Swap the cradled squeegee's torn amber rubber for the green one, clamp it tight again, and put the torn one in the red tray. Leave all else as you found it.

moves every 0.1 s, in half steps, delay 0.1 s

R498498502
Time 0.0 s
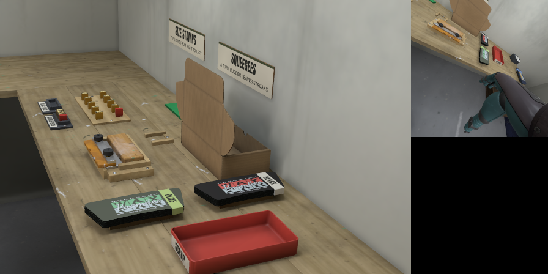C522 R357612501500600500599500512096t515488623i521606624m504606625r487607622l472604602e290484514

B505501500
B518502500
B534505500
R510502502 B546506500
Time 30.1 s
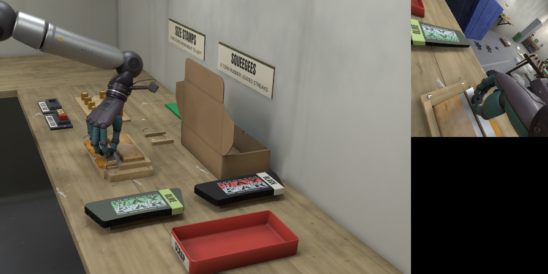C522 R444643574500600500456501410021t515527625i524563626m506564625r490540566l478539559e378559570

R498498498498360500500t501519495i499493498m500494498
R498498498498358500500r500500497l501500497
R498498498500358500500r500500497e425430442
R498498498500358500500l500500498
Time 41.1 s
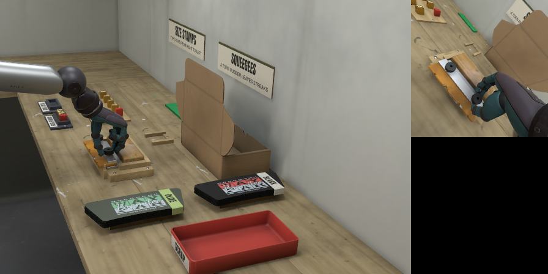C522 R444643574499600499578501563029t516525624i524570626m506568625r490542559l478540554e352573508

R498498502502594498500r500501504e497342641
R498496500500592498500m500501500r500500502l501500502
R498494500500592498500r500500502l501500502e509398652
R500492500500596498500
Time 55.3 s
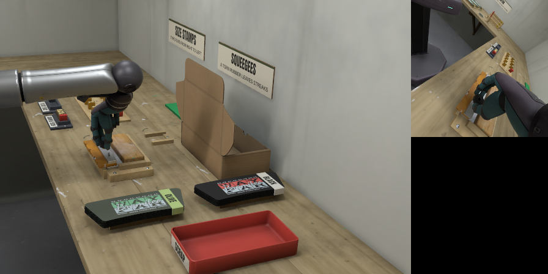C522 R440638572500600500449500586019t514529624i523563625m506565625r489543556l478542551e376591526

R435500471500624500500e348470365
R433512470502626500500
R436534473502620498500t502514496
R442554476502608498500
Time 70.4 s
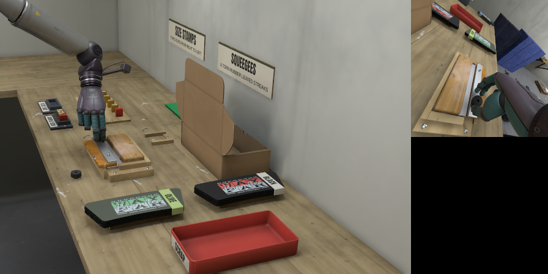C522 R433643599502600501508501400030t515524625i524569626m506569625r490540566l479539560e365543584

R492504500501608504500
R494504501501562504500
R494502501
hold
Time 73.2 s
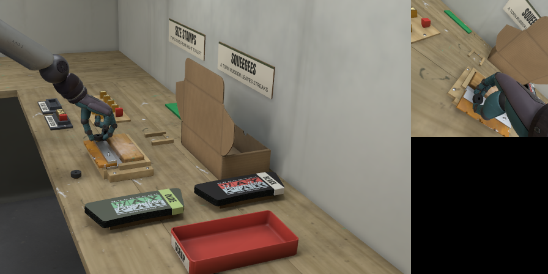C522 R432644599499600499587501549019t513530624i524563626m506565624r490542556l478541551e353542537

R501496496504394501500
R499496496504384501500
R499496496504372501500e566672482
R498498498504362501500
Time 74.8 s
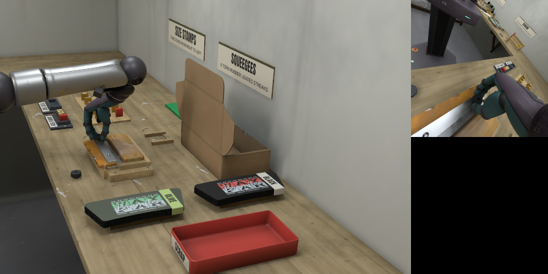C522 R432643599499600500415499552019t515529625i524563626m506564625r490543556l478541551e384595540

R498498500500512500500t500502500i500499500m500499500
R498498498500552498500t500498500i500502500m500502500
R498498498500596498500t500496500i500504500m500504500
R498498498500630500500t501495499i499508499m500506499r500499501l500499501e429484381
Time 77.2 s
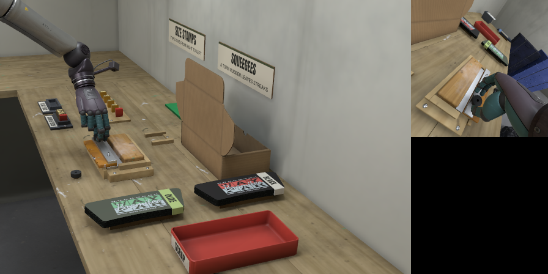C522 R433643598502600501539501408030t515524625i524569625m506569625r490540566l479539559e359537580

R492504500499652506500e579592532
R492504500501646506500e574592519
R494504501501608504500e554570508
R494502501501562504500
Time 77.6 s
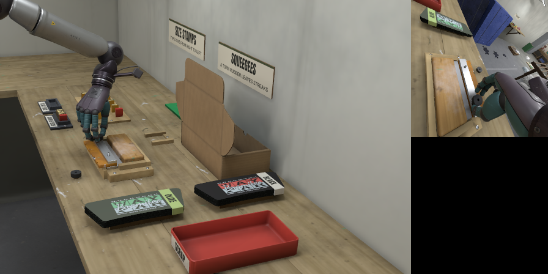C522 R433643599501600500457501410030t515524625i524569625m506569625r490540566l479539559e371550586

hold
hold
hold
hold
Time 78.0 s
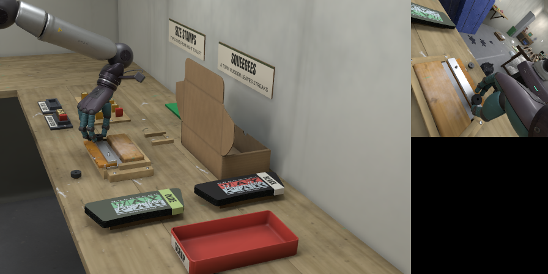C522 R432643599500600500442500419030t515524625i524569625m506569625r490540566l479539559e374555587

hold
R498500500500498500500t500506500i500495500m500496500
R498500500500494500500
R498500500500478500500t500505500i500495500m500495500
R498498498500456500500t500499500i500499500m500495500
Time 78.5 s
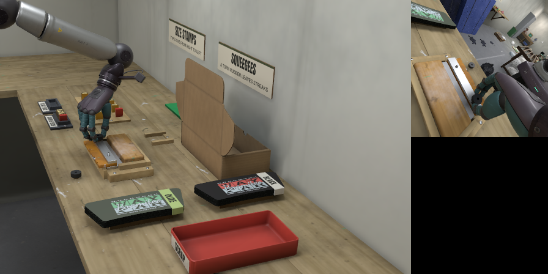C522 R432643599500600500444500417023t515528625i524565626m506565625r490540566l479539559e374555587

R498498498500420500500m500495500
R498498498500388498500t500506498i499497499m500500499e452438487
R500498498500366498500t500512497i499495499m500499499r500500498l500500498
R498498498500358500500t500510498i499496499m500500499r500500497
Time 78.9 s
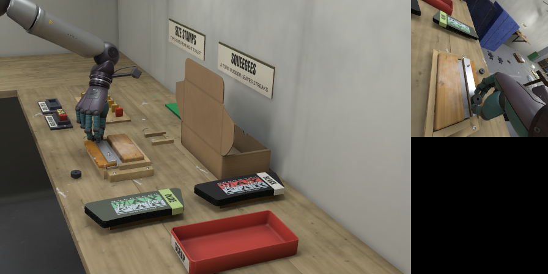C522 R432643599500600501487501401021t516528624i524565625m506564625r490540566l479539559e369549586

R498496498500356500500t500510498i500496499m500498499r500500497l501500497e431428451
R498498500500356500500t501511498i500495499m500497499r500500497
R498498500500356498500t501513497m500496499r500500497l501501498
R496498499500356498500t501514496i499495498r500500497l500500498e440456429
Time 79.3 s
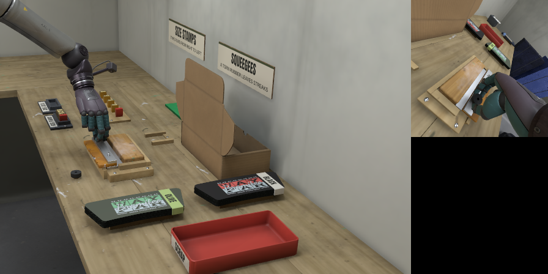C522 R432643599499600500564501423020t515528625i524563625m506563625r490540562l479539556e358537579

R496498499500366498500t501515495i498494498m500495498r500500497l500500498
R496498499500376498500t501516496l500500498
R496498499502388500500t501515496i499492498r500501497l500501498
R496498499502398500500t501514496l500501498e503522380
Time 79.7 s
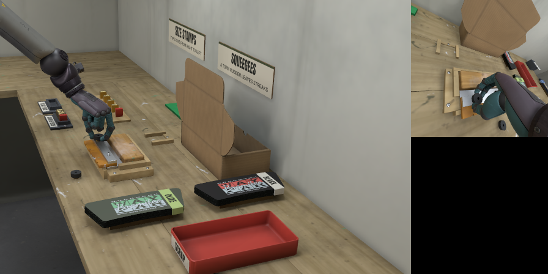C522 R432643599499600499599501489019t515530624i524565625m505564625r490540559l479540553e350531568

R498500498502406498500t500513496m501493497
R500500498502410498500
R500498498504410499500r500501499l500501499
R500496498504408501500e534674296
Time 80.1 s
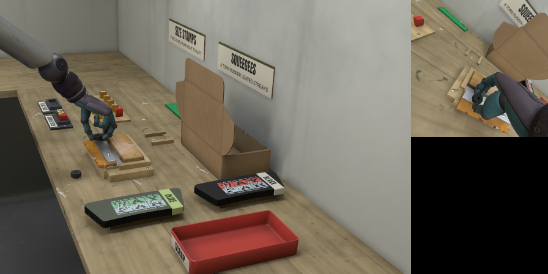C522 R432644599499600498590501543019t514530624i525564625m506565625r490541557l478541552e351536546

R500496498504402501500
R500496498504394501500t503513496m500493498r499501499
R498496498504384501500
R498496498504372501500e566672480
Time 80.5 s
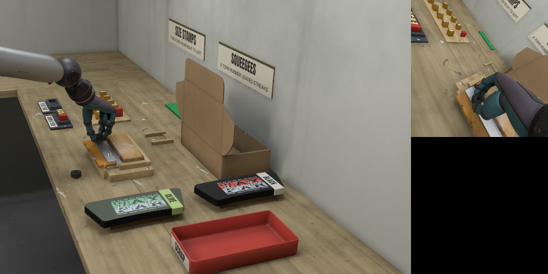C522 R432643599500600498553502585019t515529624i525564625m506564625r490542556l478541551e358565517

R498496498504362501500
R496498499504356501500t501512497i498493498m500494498r500501500
R496498499502354502500t501510497m500495498e590564600
R496498499502354502500t501509498i498494498
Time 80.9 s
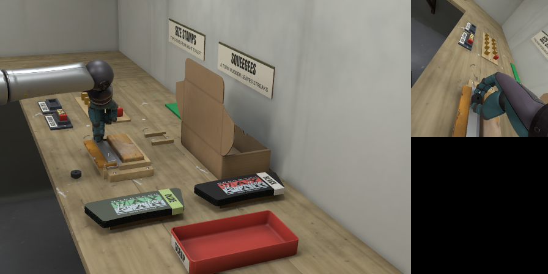C522 R432643599501600500478500598020t516530624i524564626m506564625r490543556l478541551e369589518

R496496499500356502500e578522633
R496496499500392502500
R496496499500436502500
hold
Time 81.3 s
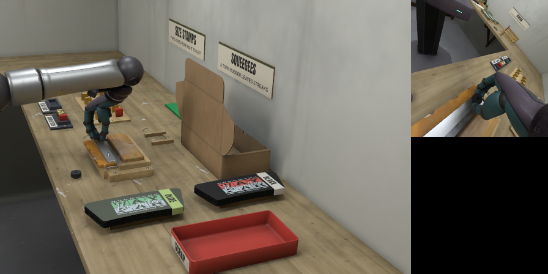C522 R432643599500600500419500558020t516529624i524564625m506564625r490543556l478541551e382594537

R497496497t500511497
Rt500512497i499493498
Rt501514496m500494498
Rt501508498i499496499m500496499
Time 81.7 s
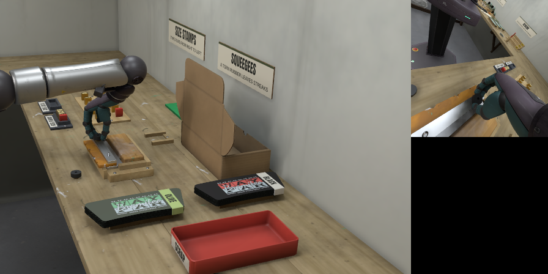C522 R432643599499600500415499552020t515529624i524564625m506564625r490543556l478541551e384594541

R497496497500504500500t501501500i500499500m500499500
R497498497500522500500t500498500i500502500m500502500
R497498497500566498500t500496500i500504500m500504500
R498498498498610498500t501497500e447498398
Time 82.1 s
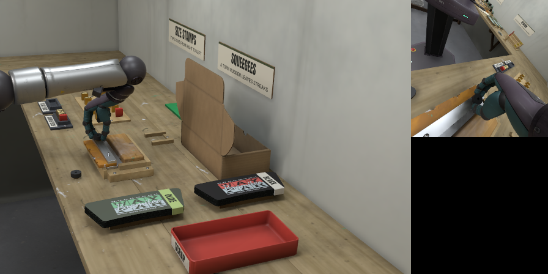C522 R432643599499600500418499557024t515527625i524565625m506566625r490543556l478541551e383594540

R498498498500638500500
R498496500502648500500t500499500r500500503l500499501
R498496502502652498500r500498506l501498505
R496496501504650499500e406406425
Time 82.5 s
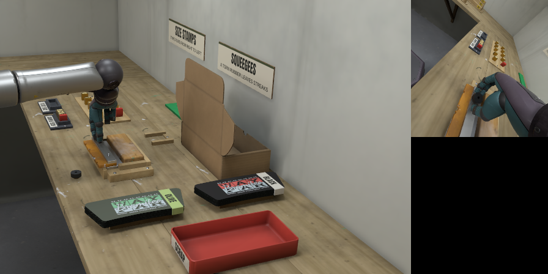C522 R432643598500600498479502598029t515525625i524569626m506569625r490543558l478541552e373591522

R496498501504640499500r500498503
R496498501504630499500r500499503l500500503
R495498503504618499500r500500502l500500502e445320563
R493500503503606497500r500500502l500500502
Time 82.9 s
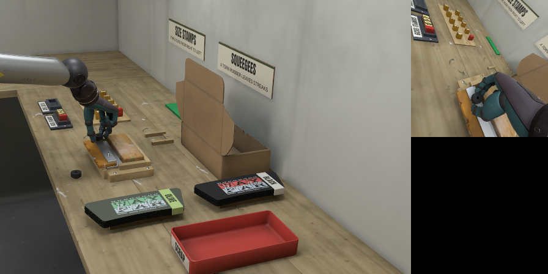C522 R432643599499600498555502584029t515525625i524569626m506569625r490540563l478539557e360572515

R494500501503598497500r500500502l500500502
R496498499500592498500e465338691
R498492500502592498500l501500501
R500490500502592498500e470412684
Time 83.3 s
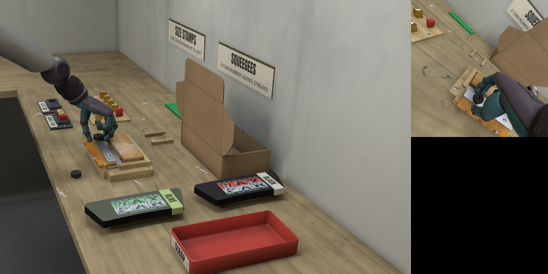C522 R432644599498600499591502542029t515525625i524569626m506569625r490541565l478539559e353542538

R500488498501598496500e479448653
R501492496500616498500e499480623
R503494497498634498500e520504601
R503496497498646498500
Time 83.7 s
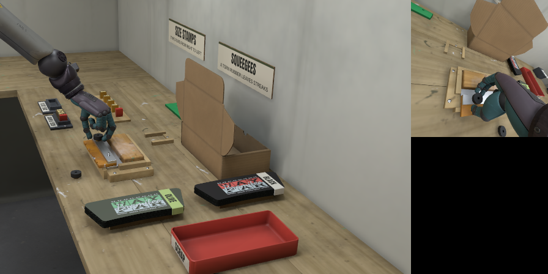C522 R432643599499600501599502484029t515525625i524569626m506569625r490541566l479539559e349530565

R498498498498652500500
R494500499498652500500e570556571
R492502500498652502500
R492504500499652504500t501502500
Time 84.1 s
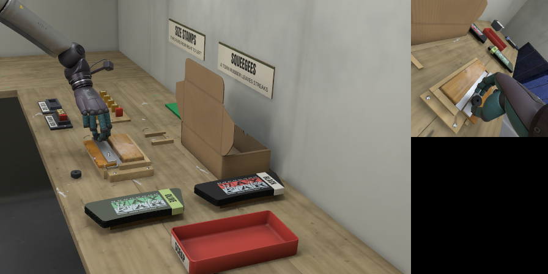C522 R433642599501600501553500415030t515523625i524569626m506569625r490541566l479539559e356535578

R492504500499652504500e580588545
R492504500501652504500t500501500e579592530
R494504501501638506500e571588514
R494504499501594506500
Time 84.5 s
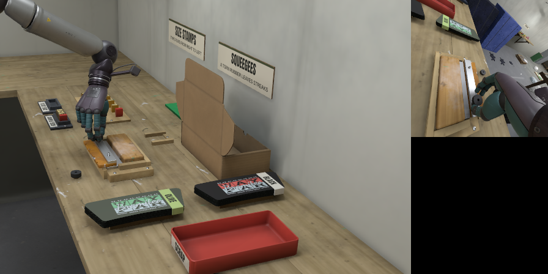C522 R433643599502600500470501405029t515525625i524569626m506569625r490541566l479539559e368548586

R494502499501550504500
hold
hold
hold
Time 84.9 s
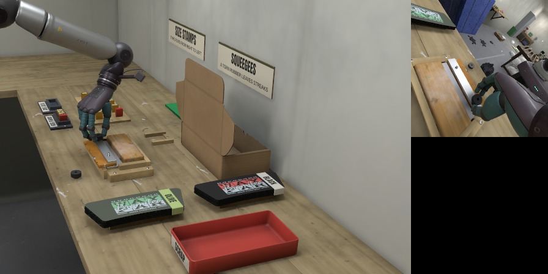C522 R432643599500600500442500419029t515525625i524569626m506569625r490541566l479539559e374555587

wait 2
R498500500500498500500t500506500i500494500m500495500
R498500500500492500500
R498500500500476500500t500506500i500494500m500495500
R498500500500456500500t500502499i500498499m500499499
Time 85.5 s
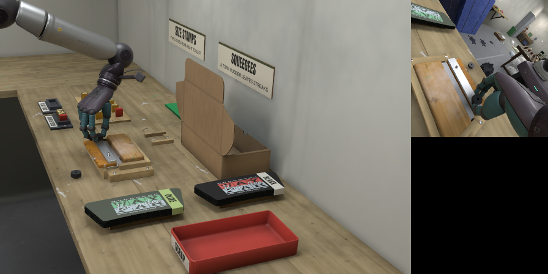C522 R432643599500600500443500418022t515528625i524565626m506565626r490541566l479539559e374555587

R498500500500422500500t500507498i499496499m500497499
R498500498500390500500t500513496i499494498m500495498r500500497l500500497e452440485
R498498498500368500500t500516496i499493498m500493498
R498498498500358500500r500500497
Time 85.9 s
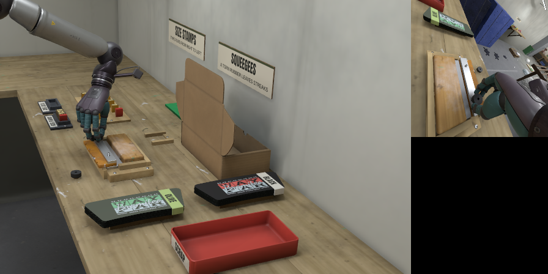C522 R432643599500600500477500403020t516529624i524563626m506565625r490541565l479539559e369549587

R498498498500354500500t500515496r500500497l501501498e430428449
R496498499500354500500l501501498
R496498499500354500500m500494497r500500497l501501498
R496498499500356498500l500500498e440456429
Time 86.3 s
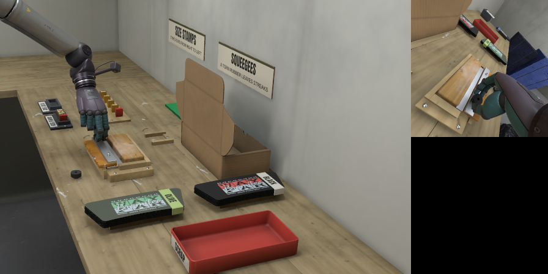C522 R432643599499600500556501417019t515529625i524563625m506564625r490540561l479540555e358537579

R496498499500366498500r500501497l500500498
R496498499502376498500
R496500499502388500500r500501498l500501498
R496500499502398500500
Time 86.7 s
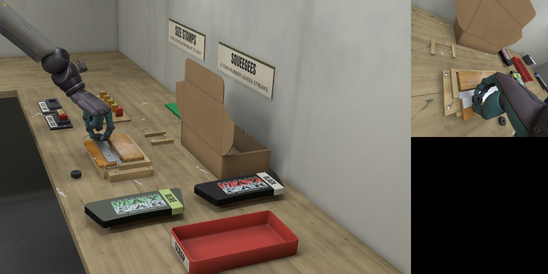C522 R432643599499600500598501481019t516530624i524563625m506565625r490541558l479540553e350531568

R498500500502406498500e517554344
R500500498502410498500t500512496i498492498m500491497r500501499l500501499
R500500498504410499500
R500498498504408499500
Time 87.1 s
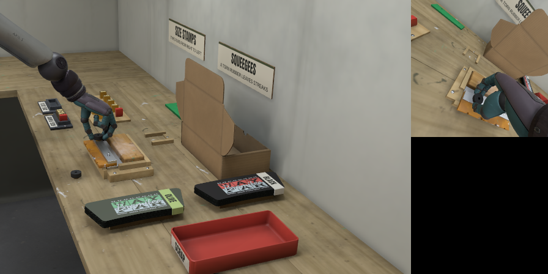C522 R432643599499600498593502538019t515531624i524563625m506566625r490542557l478542551e351537546

R501496496506404501500
R501496496504394501500e543706372
R500496498504384501500
R498496498504372501500
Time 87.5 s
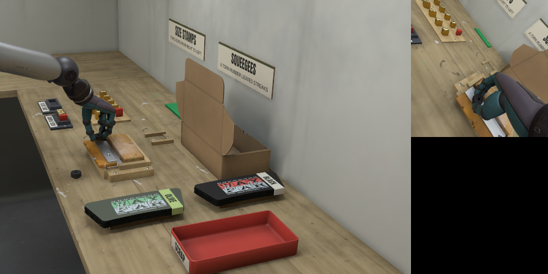C522 R432643599500600498559502581019t515529624i524562625m506564625r490542556l478542551e357564518

R498498498503364503500t500515496i499494498m500494498r499501500e581638531
R498498500503356503500
R498498500503354503500
R498498500503354505500e589542623
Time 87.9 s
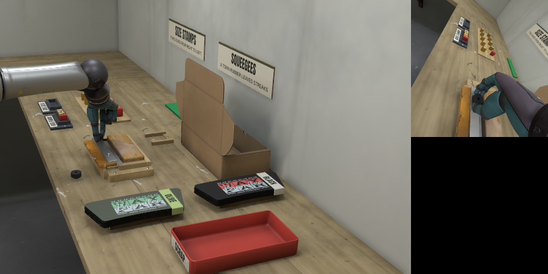C522 R432643599501600499488502599019t516530624i524563625m506565625r490543556l478542551e369589518

R498498502501356504500
R496496501501390504500
R496496501
R496496501499474504500
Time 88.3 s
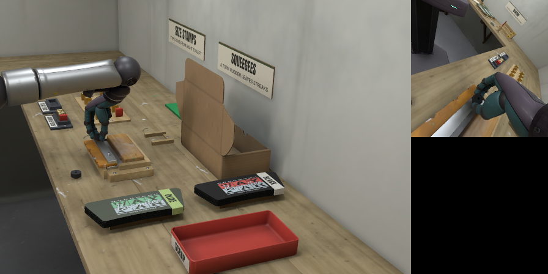C522 R432643599501600500421501562019t516530624i524563625m507565625r490543556l478542551e382593537

hold
hold
hold
R498498500500502500500t499508498i499496499m500495499
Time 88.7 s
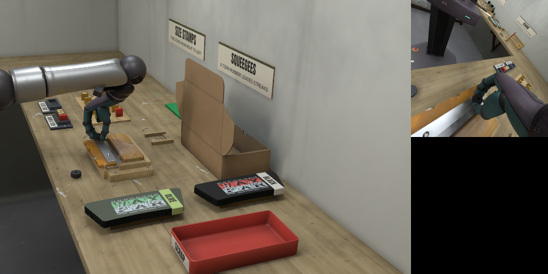C522 R432643599500600500415500552019t516530624i524563625m507565625r490543556l478542551e384593541

R498498500500510500500t500501500i500499500m500499500
R498498500500550500500t500498500i500502500m500502500e476504451
R498498500500596500500t500497500i500504500m500504500
R498498498500630500500t500497500e429492379
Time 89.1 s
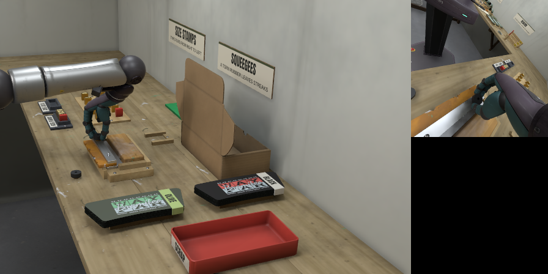C522 R432643599500600500419500559022t516528625i524564626m507566626r490543556l478542551e383593539

R498496498502646500500
R496496499502650500500i500502500r500499502l500499502e405450388
R496498499502650498500r500498504l500499503
R496498501502642498500t499500500r501497504l501498506e415388452
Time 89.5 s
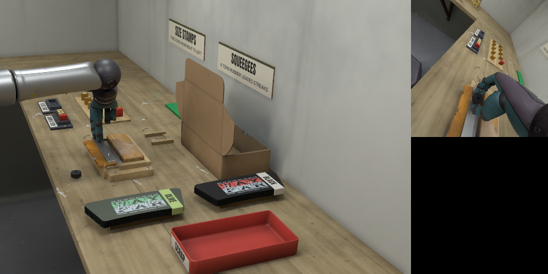C522 R432643599500600498484501599028t516525625i524568626m507569626r490543557l478542551e370589519

R496500501502632498500r500499506l501499503
R496500501504620499500l500500503
R496500501502610498500r500501503l500500502
R496500501502602498500r500500502
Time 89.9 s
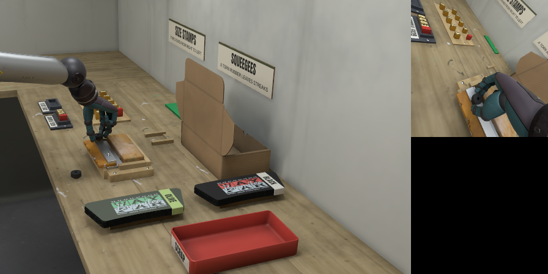C522 R432643599499600499558502582029t515525625i524569626m507569626r490540563l478540556e358567516

R498498502500596498500e463328690
R498494500500594498500r500499501l500500501
R500490498501592496500r500500501e468402694
R501488496501596496500e475438663
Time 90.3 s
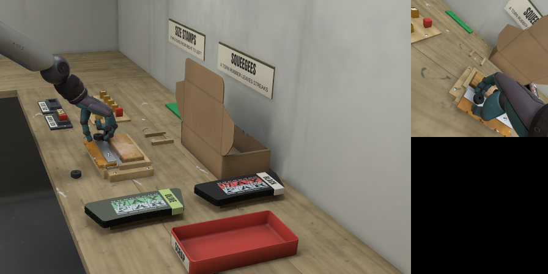C522 R431644599498600499592502538029t515525625i524569626m507569626r490540565l478540558e352538544

R503490497500612498500l501499501e493472630
R503492497498630498500e517498606
R502496498498644498500e539520591
R500498498496650499500
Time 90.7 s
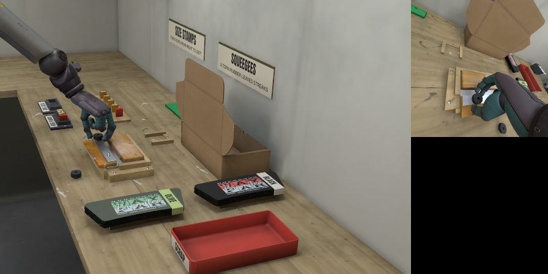C522 R432643599499600501598502478029t515525625i524569626m507569626r490540566l479539559e350531568

R496500499498652500500
R494502501498654502500e575566568
R492502500497654503500
R494504501499652504500
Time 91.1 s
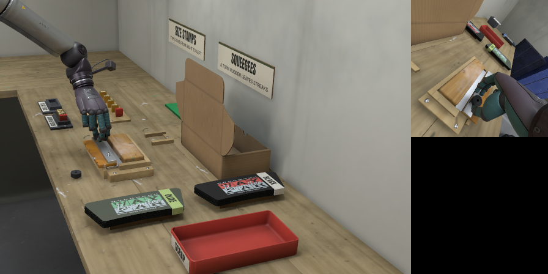C522 R433642599501600501547501412030t514524625i524569626m507569626r490540566l479539559e359537581

R492504500499652504500e578592534
R491504502501644504500e572590516
R494504501501604506500
hold
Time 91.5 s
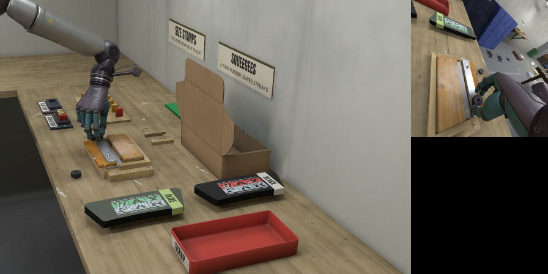C522 R433642599502600500464501407029t515525625i524569626m507569626r490540566l479539559e370550587

R494502499501522504500
hold
hold
hold
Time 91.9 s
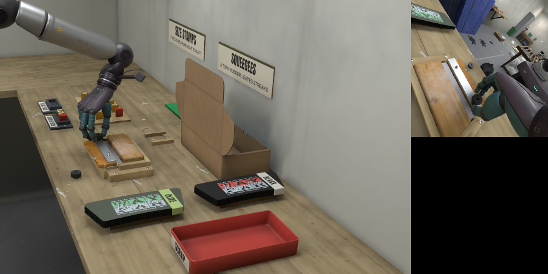C522 R432643599500600500442500419029t515525625i524569626m507569626r490540566l479539559e374555587

hold
R498498500500498500500t500506500i500494500m500494500
R498498500500492498500
R498498500500476498500t500503500i500494500m500494500
R497498497500456500500i500498499m500498499
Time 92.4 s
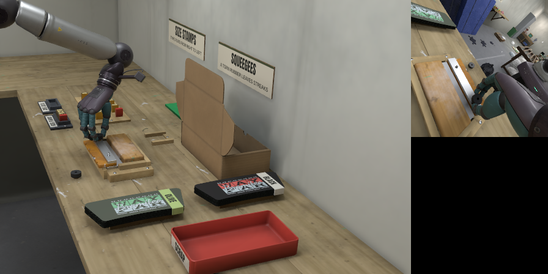C522 R432643599500600500444500417022t515528625i524565626m507565626r490540566l479539559e374555587

R497500497500422500500t501508498i499497499m500496498r500500499
R498498500500390500500t500514496i499495498m500495497r500500497l500500498e452438485
R498498500500368500500t500513496m500496498l501500497
R498498498500358500500t499513496m499495498r500500497
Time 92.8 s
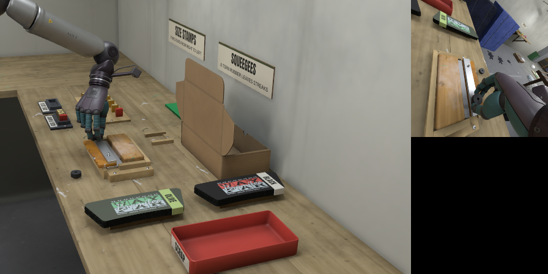C522 R432643599500600500477500403020t516528625i524563625m507564625r490540565l479539559e369548587

R497498497500354500500t499514496i499494499m499494498r500500497l501501497e430428449
R497496497500354498500t499515496m500493498r500500497
R496496499500354498500r500500497l500500498
R496498499500356498500i499494498r500500497l500500498
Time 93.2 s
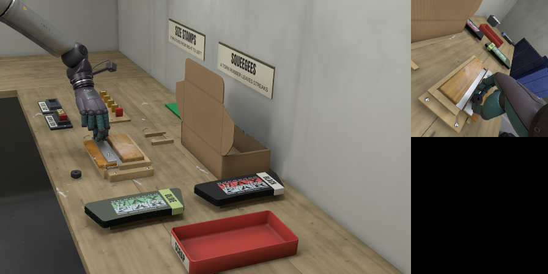C522 R432643599500600501564501423020t516529624i524563625m506564625r490540561l479540555e358536580

R496498499500364498500l500500498e453470428
R494498499500374498500
R494498499500386500500r500501498l500501498
R496500499502398500500e503522380
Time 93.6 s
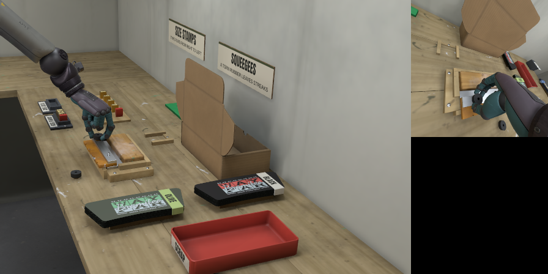C522 R432643599499600500599501490019t516529624i524563625m507564626r490540558l479540553e349530568

R498500498502406498500
R498500498502410498500t500513496i499492498m499491497r499501499l500501499e528592305
R498498498502410498500
R498496498504408499500
